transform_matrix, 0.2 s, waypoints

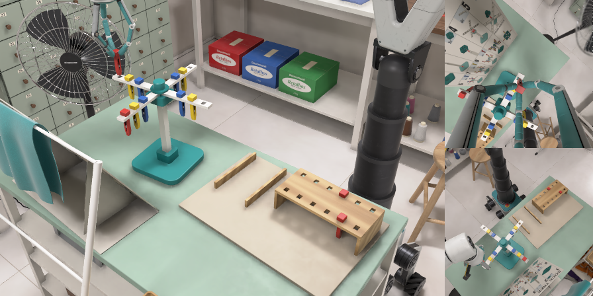R 658 -482 332, 0 0 -100, -96 -27 0, 15, tips 0 -11 199, 14 8 199, -12 8 199. Base. Camera 1234 598 907, -52 -60 -61, -74 67 -2
matrix: 0.267 -0.964 0.000 0.658 -0.964 -0.267 -0.002 -0.482 0.002 0.000 -1.000 0.332; gripper: 0.015; thumb: 0.000 -0.011 0.199; index: 0.014 0.008 0.199; middle: -0.012 0.008 0.199
base: 0.000 0.000 0.000

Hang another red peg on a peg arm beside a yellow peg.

matrix: 0.267 -0.964 0.000 0.658 -0.964 -0.267 -0.002 -0.481 0.002 0.000 -1.000 0.322; gripper: 0.000; thumb: 0.000 -0.005 0.197; index: 0.003 0.004 0.195; middle: -0.001 0.002 0.195
